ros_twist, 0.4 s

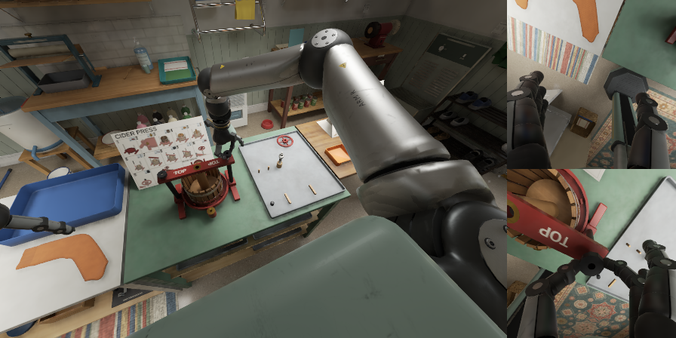R 632 -120 1064, 2 -2 -100, 54 -84 3, 27, tips 0 -23 144, 23 78 145, 0 22 146, -23 78 145. L 405 388 1218, -6 20 -98, 24 -95 -21, 126, tips 0 76 145, 23 -74 147, 0 -74 147, -23 -74 147. Base. Head -24 52. Camera 139 -15 1593, 55 -26 -79, -41 -91 1

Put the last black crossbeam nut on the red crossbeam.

right_twist: {linear: {x: -0.001, y: 0.002, z: -0.003}, angular: {x: 0.00, y: 0.00, z: 0.00}}
right_gripper: {position: 0.012}
right_thumb: {thumb_x: 0.000, thumb_y: 0.000, thumb_z: 0.000}
right_index: {index_x: 0.000, index_y: 0.000, index_z: 0.000}
right_middle: {middle_x: 0.000, middle_y: 0.000, middle_z: 0.000}
right_ring: {ring_x: 0.000, ring_y: 0.000, ring_z: 0.000}
left_twist: {linear: {x: 0.000, y: 0.001, z: 0.000}, angular: {x: 0.00, y: 0.00, z: 0.00}}
left_gripper: {position: 0.126}
left_thumb: {thumb_x: 0.000, thumb_y: 0.000, thumb_z: 0.000}
left_index: {index_x: 0.000, index_y: 0.000, index_z: 0.000}
left_middle: {middle_x: 0.000, middle_y: 0.000, middle_z: 0.000}
left_ring: {ring_x: 0.000, ring_y: 0.000, ring_z: 0.000}
cmd_vel: {linear: {x: 0.000, y: 0.000}, angular: {z: 0.000}}
head: {pan: 0.00, tilt: 0.00}
